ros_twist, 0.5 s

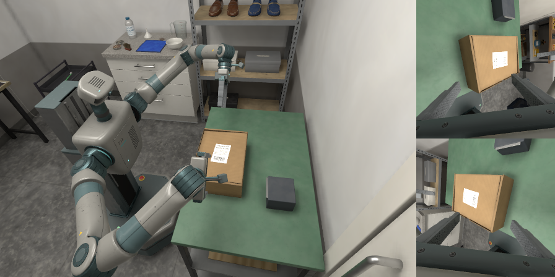R 576 -213 224, 0 65 -76, 1 -76 -65, 128. L 572 218 223, 1 -65 -76, 1 -76 65, 128. Base. Camera 726 -698 929, -18 68 -71, 98 19 -7

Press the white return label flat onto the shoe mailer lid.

finished: true
